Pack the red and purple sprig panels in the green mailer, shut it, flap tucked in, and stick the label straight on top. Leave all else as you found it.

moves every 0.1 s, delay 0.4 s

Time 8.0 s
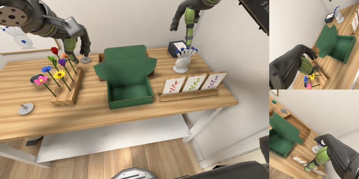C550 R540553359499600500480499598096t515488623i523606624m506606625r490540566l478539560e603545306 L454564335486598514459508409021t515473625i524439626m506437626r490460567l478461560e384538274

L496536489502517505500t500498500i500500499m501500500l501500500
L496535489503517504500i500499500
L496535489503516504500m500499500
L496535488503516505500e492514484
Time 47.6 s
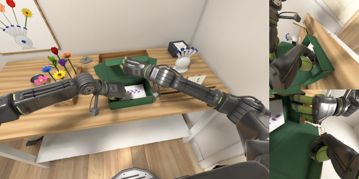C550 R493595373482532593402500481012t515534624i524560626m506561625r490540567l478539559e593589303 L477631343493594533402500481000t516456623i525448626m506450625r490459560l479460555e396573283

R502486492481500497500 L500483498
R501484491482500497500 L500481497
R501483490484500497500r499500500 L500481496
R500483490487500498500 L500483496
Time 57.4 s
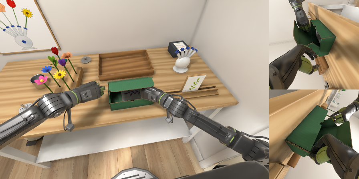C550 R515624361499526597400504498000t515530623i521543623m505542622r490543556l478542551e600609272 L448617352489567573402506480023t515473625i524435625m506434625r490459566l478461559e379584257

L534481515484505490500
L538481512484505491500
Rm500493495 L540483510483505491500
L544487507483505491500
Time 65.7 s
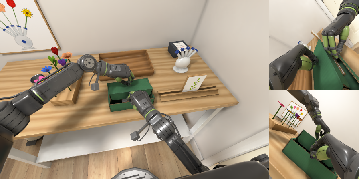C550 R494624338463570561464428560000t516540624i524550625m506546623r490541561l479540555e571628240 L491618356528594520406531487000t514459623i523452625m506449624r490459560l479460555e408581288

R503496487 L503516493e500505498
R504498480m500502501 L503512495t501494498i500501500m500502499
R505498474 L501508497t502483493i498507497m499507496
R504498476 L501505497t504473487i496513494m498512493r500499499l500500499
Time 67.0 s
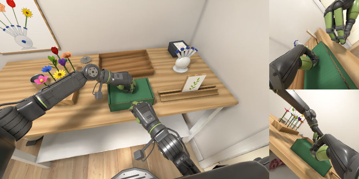C550 R497623323463570561464428559000t516541623i524550625m506549624r490541561l479540555e573625225 L492625353528594519406531487000t517452622i525451625m508450624r490457557l478458552e408584287

R523468525507505505500t500480500i500519500m500521500r500498503l500499504 L483458511505503502500i498516493
R532470530507505505500t500488500i499512499r500500502 L477456515506503502500t502479490i497515494m497511494
R536475533506504504500 L473459518506503502500t504474486i500518492m497513492e493476505
R538478534505504503500t499499500r500501501 L471461519505503502500t502480491i499514494m497510495
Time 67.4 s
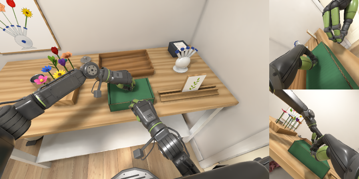C550 R499615327463565567469424557018t516530624i525564627m507562625r490540563l479540557e571626226 L490618354527594521405530490000t516452623i523448626m508450625r490457556l478459551e406581287

R540480533505504503500 L469461520505503502500t500486494i494507497m497507496
R541482533505503503500 L470462519505503502500t501489495i496505498m498506497r499499498l500499498
R541483533504503502500 L471463518505503502500t500496498i498504499m498503499
R541484533504503502500 L476469515504503502500t500503500i500501500m500500501r500499498
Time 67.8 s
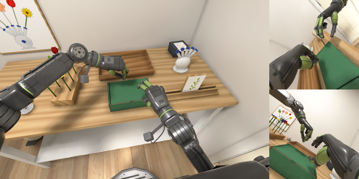C550 R514604342463556574478417552042t516518624i524575626m506575625r490540565l479539560e580625237 L478600362526593528404528497000t516451622i526452625m507450624r490457556l478459551e403571289

R541484533504503503500 L483476510503502501500r500501501l501501501
R542484533503503502500 L492486505t500502500m500499500r500502503l501501503
R542484532503503502500 L497494501r500502505l501502504
R542483532503503502500 Ll501501503
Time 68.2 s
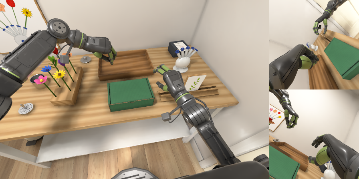C550 R530597355464551578482414548042t515519624i524575626m506576625r490540566l479539560e592620248 L467586370525591533403525503000t515452622i525449626m505450625r490456555l477458550e404563292

R542483532503503502500
R541482531503502502500 Ll500500501
R541481530503502502500
R541479530503503501500
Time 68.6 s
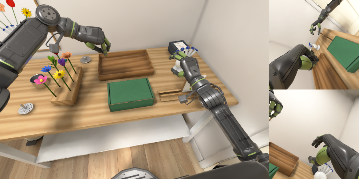C550 R551589372466545582488411544042t515519624i524575626m506576625r490540566l479539560e602612256 L464582372525591534403525504000t515454622i525449626m505449625r490458559l478460553e405561292

R541478530503503501500 Lr500501501
R540476529503502502500
R539474528503502502500
R538471526503502501500
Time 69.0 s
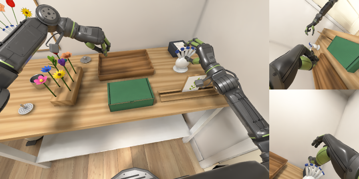C550 R567582384467541585492409541042t515519624i524575626m506576625r490540566l479539560e611600265 L464582372524591534403524504000t515454622i525449626m505449625r490458560l478460554e405561292

R536468523503502501500
R529470517502502501500
R520475511501502501500
R510485505 Lt499501500
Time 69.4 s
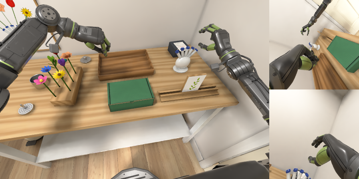C550 R586570399468536588495407536042t515519624i524575626m506576625r490540566l479539560e616586275 L464582372524591534403524504000t515454622i525449626m505449625r490459561l478460554e404561292

R503494501
hold
hold
hold
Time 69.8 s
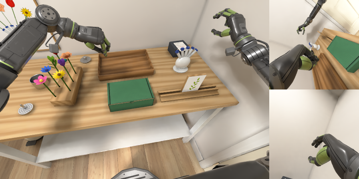C550 R596560404469534589498406535042t515519624i524575626m506576625r490540566l479539560e618577280 L464582372524591534403524504000t515454622i525449626m505449625r490459561l478460554e404561292

Lt500501500
R498498498 Li501500500
R497498498 Li501500500
Lt500501500i499500500
Li499500500
hold
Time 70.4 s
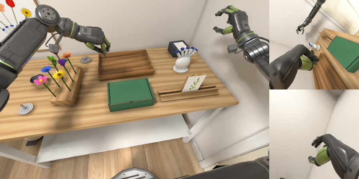C550 R596560405470534589498406535042t515519624i524575626m506576625r490540566l479539560e618576280 L464582372524591534403525504000t515455622i526449626m505449625r490459561l478460554e404561292

hold
R499500498 L499500498
R499504498e498510501 L499505498e501503501
R499512498e498518501 L499513499e501511501
R499520498e499523501 L499520499e502520501
R499524498e499525501 L499525498e502524501
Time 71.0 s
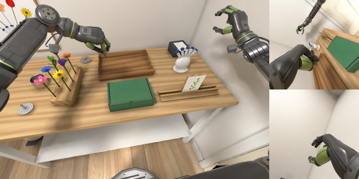C550 R596560405470534589498406535042t515519624i524575626m506576625r490540566l479539560e618577280 L464582372525591534403525504000t515455622i525449626m505449625r490459561l478460554e404561292

R499526498e498526501 L499527498e502525501
R499522499e498523501 L499523499e502522501
R499519499e499520501 L500519499e502520501
R499517498e500519501 L500518498e502519501
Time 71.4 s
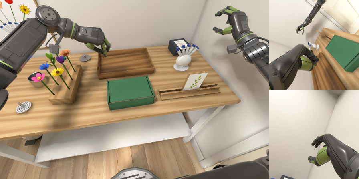C550 R596561405470534589497406535042t515519624i524575626m506576625r490540566l479539560e617578280 L464583372524591534403525504000t515455622i525449626m505449625r490459561l478460554e404560292

R500517498e500519501 L499518498e502519501
R500516499e500518501 L499517499e502519501
R499513499e501517501 L499513499e502517502
R499506498e501510501 L499506499e502510502
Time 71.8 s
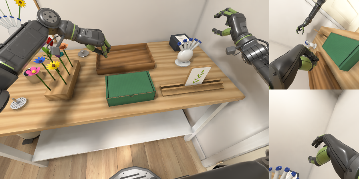C550 R596562405469534589498406535042t515519624i524575626m506576625r490540566l479539560e617580280 L464584372525591534403525504000t515455622i525449626m505449625r490459561l478460554e404562292

R499500498e500503501
Re499500502
hold
hold
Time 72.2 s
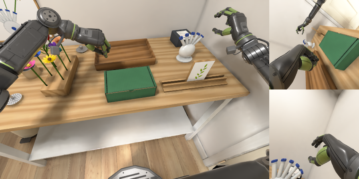C550 R596560405470534589498406535042t515519624i524575626m506576625r490540566l479539560e617578280 L464582372524591534403524504000t515455622i525449626m505449625r490459561l478460554e404560292

hold
B504494505
Li500501500 B513484516
B523472529
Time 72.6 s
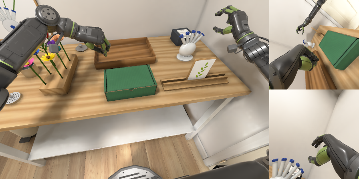C550 R596560405470534589498406535042t515519624i524575626m506576625r490540566l479539560e617578280 L464582372524591534403525504000t515455622i525449626m505449625r490459561l478460554e404560292

B530463537
B533459540
B531462537
B524470529
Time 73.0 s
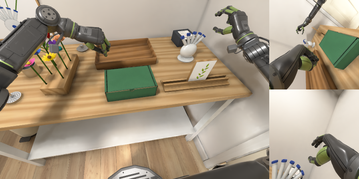C549 R596559405470533589497406534042t515519624i524575626m506576625r490540566l479539560e619578282 L464582373525590535403525504000t515455622i525449626m505449625r490459561l478460554e406560294

B515482518
hold
Lm500500501
L499498496
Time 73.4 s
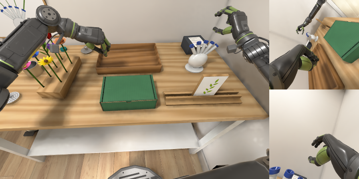C550 R596562405469534589498406535042t515519624i524575626m506576625r490540566l479539560e617578281 L463583372524591534403524504000t515455622i526449626m505449625r490459561l478460554e404560291

Lm501500500
Li499501500m500500499
hold
hold
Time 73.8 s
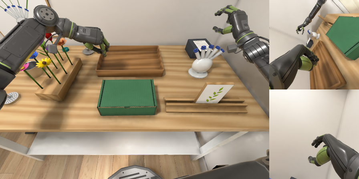C550 R596559404470533589497406534042t515519624i524575626m506576625r490540566l479539560e618578280 L463582372525591534403525504000t515455622i526449626m505449626r490459561l478460554e404560292

Lm500500501
hold
hold
R507503498498499500500
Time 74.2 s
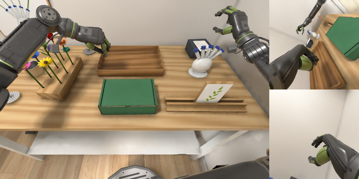C550 R596561405470534589498406535042t515519624i524575626m506576625r490540566l479539560e617578280 L464582372524591534403524504000t515455622i525450626m505450625r490459561l478460554e404560292

R514507496496499500500
R521513494494499500500
R523519493493498501500
R519523494494498501500
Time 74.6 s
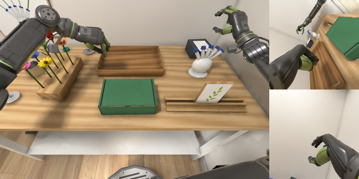C550 R597561405469535588497407536042t515519624i524575626m506576625r490540566l479539560e618577280 L464582372525591534403525504000t515456622i525450626m505450625r490459561l478460554e404560292

R512525496496499500500
R506523498497500499500
R502517498
R500508498499500500500
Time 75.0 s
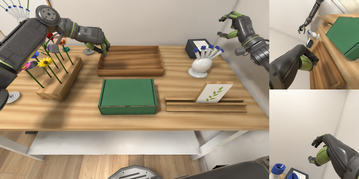C550 R605568403467541585497410543042t515519624i524575626m506576625r490540566l479539560e621572278 L464582372524591534403525504000t515456622i525450626m505450625r490459561l478460554e404560292

hold
R499498498
hold
R499500499 Li501500500
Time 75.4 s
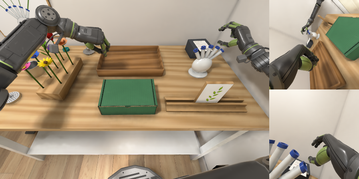C550 R608578402467545583497412547042t515519624i524575626m506576625r490540566l479539560e620574277 L464582372525591534403525504000t515456622i525450626m505450625r490459561l478460554e404560292

R500509500 Lt499500500
R501520501
R502528502
R501530502
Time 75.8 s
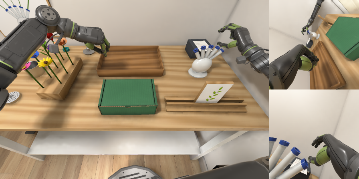C550 R608578402467545583497412547042t515519624i524575626m506576625r490540566l479539560e620574278 L464582372524591534403525504000t515456622i525450626m505450625r490459561l478460554e404560292

R500528501 Li499499500
R499526501
R498522501
R497518501
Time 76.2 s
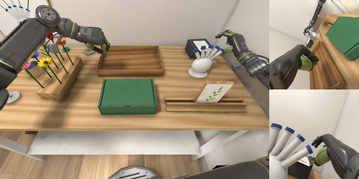C550 R609591403466545583497412547042t515519624i524575626m506576625r490540566l479539560e617580280 L464582372524591534403524504000t515456622i526450626m505450625r490459561l478460554e404560292

R498510500
Lt500500499
hold
hold
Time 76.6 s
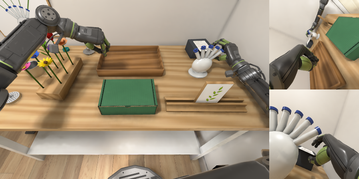C550 R608601404467545583497412547042t515519624i524575626m506576625r490540566l479539560e613585283 L464582372524591534403525504000t514456622i524451625m505450625r490459561l478460554e404560292

R499498499 Li501498501
hold
R499499501t500505500i500494500m500496500
R499499504
R498499507i500494499m500496500
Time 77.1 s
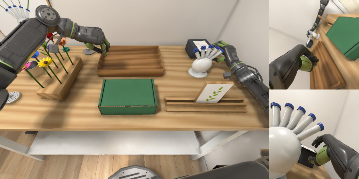C550 R608601405467545583497412547042t515519624i524575626m506576625r490540566l479539560e612585283 L464582372524591534403525504000t514457622i525451625m505450625r490459561l478460554e404560292

R497500508t500503500i500494499m500496500 Lt499499500
R496499506t500503500i500495500m500496500 Lm500500499
R497498504t500503500m500496500 Li500501500
R498498503t500503500i500496500m500496500
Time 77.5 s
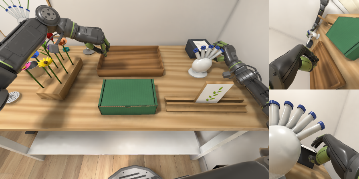C550 R608601407467545583497412547032t515523624i524569625m506571625r490540566l479539560e611585286 L464582372524591534403524504000t515457621i525450626m505450625r490459561l478460554e404560292

R499498502t500503500i500495500m500496500
R499498501t500504500i500495500m500496500
R499498501t500504500i500496500m500496500
Rt500504500i500495500m500495500
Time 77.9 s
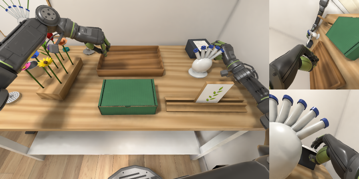C550 R607602409466545583497412547024t515526624i524564625m506567625r490540566l479539560e608586289 L464582372524591534403525504000t514456622i525450626m505449625r490459561l478460554e404560292

Rt500504500i500495500m500495500 Li499501500
Rt500504500i499495500m500495500
Rt500504500i499495500m500495500
Rt500504500i500496500m500495500
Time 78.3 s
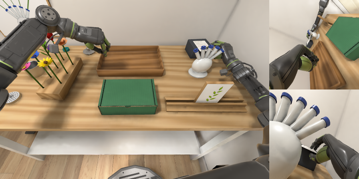C550 R607601410466545583497412547014t515531624i524558625m506561625r490540566l479539560e607585290 L464582372524591534403525504000t514456622i525450626m505449625r490459561l478460554e404560292

Rt500504500i500499500m500495500
Rt500504500m500500499
Rt500504500m500501499
Rt500505500
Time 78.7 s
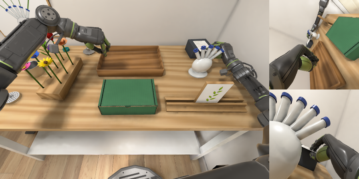C550 R607601410466545583497412547004t515536624i524553626m507556626r490540566l479539560e608585290 L464582372524591534403525504000t514456622i524450626m505449625r490459561l478460554e404560292

Rt500501499i500497499m500498499
Rt500505498i499495498m499496498l500500499
R500494498t500509497i498493498m499494498r500500497l500500497
R501486495t501512496i498493498m499494498l501500497
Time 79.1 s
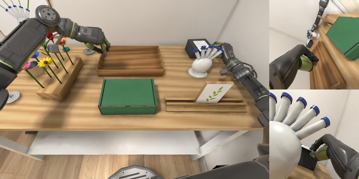C550 R607602410467545583497412547002t516538625i524554626m507557625r490540566l479539560e608585290 L464582372524591534403525504000t514456622i524450626m505449625r490459561l478460554e404560292

R502479493i498493497r500500497
R503473490i498492497r500500497l501501498
R502468490l501500498
R501465492m500496498r500500497l500500498
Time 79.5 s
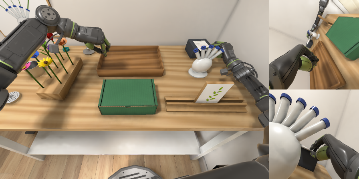C550 R608598409467545583497412547000t515541624i524552626m506553625r491540563l479539557e609585288 L464582372525591534403525504000t514456622i524450626m505449625r490459561l478460554e404560292

R499462494t501504499i499495498m500498499r499500497l500500498
R498458495l500500498
R495454495r500501498l500501498 Lm501501500
R491452495
